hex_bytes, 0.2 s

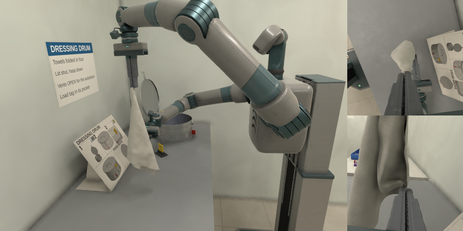R -205 445 918, -33 18 -93, -94 0 34, 2. L -171 145 893, 0 100 0, -95 0 31, 2. Base. Camera 667, -1 31 95, 100 4 0

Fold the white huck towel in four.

7E485474D80E7277E8FFF82B8248287C87FDA04FFF800800800
